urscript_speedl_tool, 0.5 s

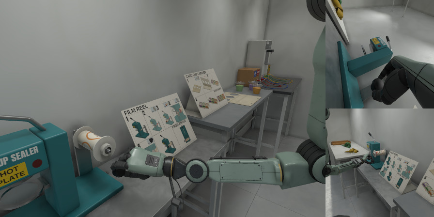R -150 412 561, -72 51 47, -67 -69 -27, 21, tips 19 28 149, 20 81 150, 8 54 76, -14 51 67. Base. Camera 1297, 0 32 95, 100 1 0

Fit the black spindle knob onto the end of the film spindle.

speedl(in_tool([-0.012, 0.067, -0.093, -0.53, -0.54, 0.22]), a=5)
rq_move(243)
set_thumb([0.000, 0.000, 0.000])
set_index([0.000, 0.000, 0.000])
set_middle([0.000, 0.000, 0.000])
set_ring([0.000, 0.000, 0.000])
set_base([0.000, 0.000, 0.000])
